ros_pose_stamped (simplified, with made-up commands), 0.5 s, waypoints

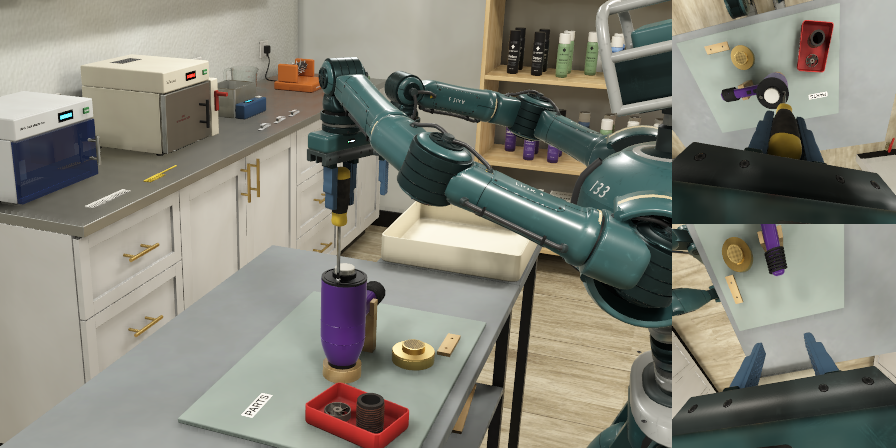R 501 -279 1111, 0 0 -100, 100 -8 0, 55. L 538 24 1179, 0 0 -100, 49 87 0, 29. Base. Camera 149 1352 1622, 27 -90 -33, -96 -29 2
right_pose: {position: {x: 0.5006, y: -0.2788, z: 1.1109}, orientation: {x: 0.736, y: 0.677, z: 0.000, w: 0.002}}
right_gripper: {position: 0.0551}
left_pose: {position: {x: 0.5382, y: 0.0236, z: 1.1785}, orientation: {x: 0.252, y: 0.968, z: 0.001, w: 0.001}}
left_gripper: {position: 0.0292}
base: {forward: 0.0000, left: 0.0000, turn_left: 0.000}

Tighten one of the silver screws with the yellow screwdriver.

right_pose: {position: {x: 0.5010, y: -0.2787, z: 1.1107}, orientation: {x: 0.736, y: 0.677, z: 0.000, w: 0.002}}
left_pose: {position: {x: 0.5383, y: 0.0237, z: 1.1841}, orientation: {x: 0.174, y: 0.985, z: 0.000, w: 0.000}}
left_gripper: {position: 0.0010}
base: {forward: 0.0000, left: 0.0001, turn_left: 0.000}
